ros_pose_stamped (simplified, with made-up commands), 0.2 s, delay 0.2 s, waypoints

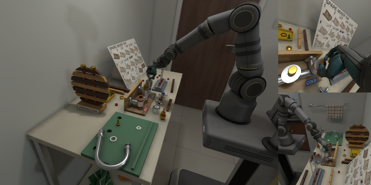R 506 -118 130, 14 15 -98, 71 -70 0, 9, tips 15 23 91, 15 53 91, 5 37 57. Base. Camera 303 693 493, 27 -83 -49, -94 -34 6
pose: {position: {x: 0.5063, y: -0.1177, z: 0.1299}, orientation: {x: -0.917, y: -0.385, z: -0.095, w: 0.041}}
gripper: {position: 0.0093}
thumb: {thumb_x: 0.0148, thumb_y: 0.0228, thumb_z: 0.0909}
index: {index_x: 0.0148, index_y: 0.0526, index_z: 0.0915}
middle: {middle_x: 0.0054, middle_y: 0.0368, middle_z: 0.0570}
base: {forward: 0.0000, left: 0.0000, turn_left: 0.000}

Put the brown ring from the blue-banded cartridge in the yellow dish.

pose: {position: {x: 0.5065, y: -0.1169, z: 0.1353}, orientation: {x: -0.916, y: -0.388, z: -0.097, w: 0.041}}
gripper: {position: 0.0072}
thumb: {thumb_x: 0.0146, thumb_y: 0.0239, thumb_z: 0.0901}
index: {index_x: 0.0153, index_y: 0.0504, index_z: 0.0903}
middle: {middle_x: 0.0053, middle_y: 0.0367, middle_z: 0.0575}
base: {forward: 0.0000, left: 0.0002, turn_left: 0.000}
